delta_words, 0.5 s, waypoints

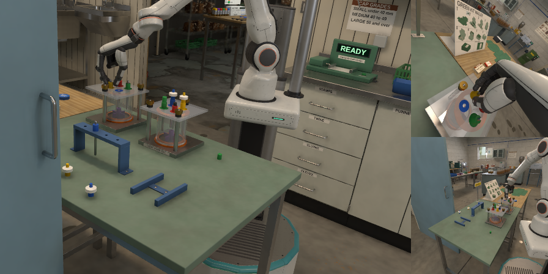R -327 439 1588, -4 100 3, -98 -4 21, 13, tips 20 47 176, 35 82 178, 9 81 177, -15 61 79, -31 60 72. Base. Camera 611, 4 37 93, 99 -11 0

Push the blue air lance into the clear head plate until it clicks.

R up 17 near 1 tipaway 0 open 14t501495500i499509500m500510500r500497508l501496511 B500500500
